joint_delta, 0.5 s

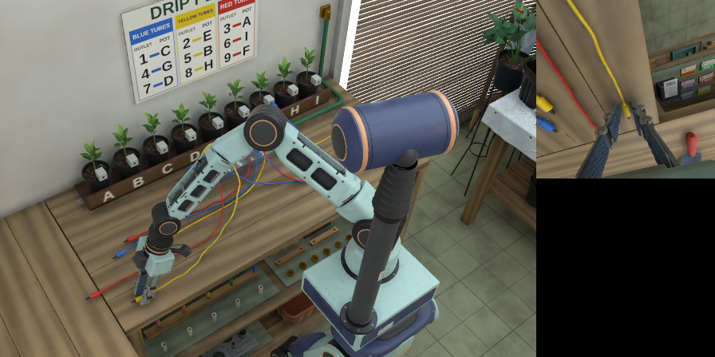R joints -27 54 31 96 -30 22 -17, 373 491 24, 1 34 -94, -100 5 0, 26. Torso joints 368. Base. Camera -536 780 1486, 54 -41 -73, -58 -82 4

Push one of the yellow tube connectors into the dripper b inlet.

R498502497500499496501488 B500500500
